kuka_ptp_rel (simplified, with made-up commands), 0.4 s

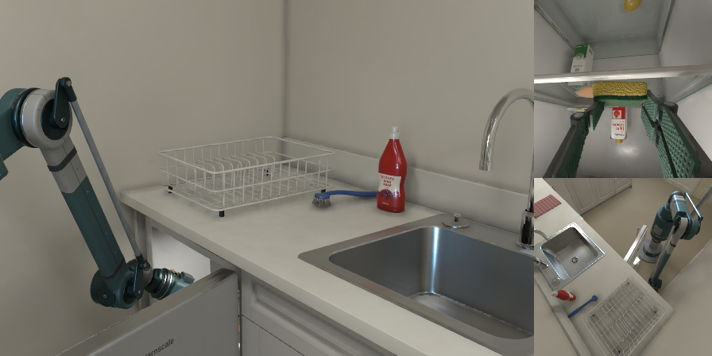R joints -33 72 153 -47 52 60, 1043 451 553, 83 -15 -54, 17 99 0, 73. Torso joints 72. Camera 127 -1011 1406, 58 78 -25, 80 -60 0

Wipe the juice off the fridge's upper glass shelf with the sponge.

PTP_REL {A1 2.02, A2 -0.88, A3 2.00, A4 1.17, A5 -1.47, A6 -1.85}
GRIP(72.1)
